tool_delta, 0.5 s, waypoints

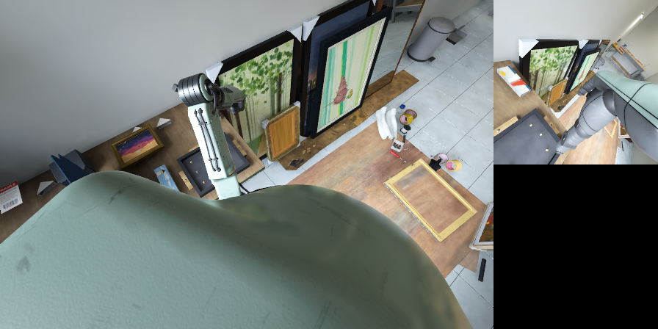R -70 632 507, 0 100 0, 58 0 81, 80, tips 20 -13 147, 20 121 150, 8 52 90, -13 48 80. Base. Camera 899, 0 90 43, 100 0 0

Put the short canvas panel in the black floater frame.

R500499499500500500501t500500500i500504498m500500500r500500500 B368500501
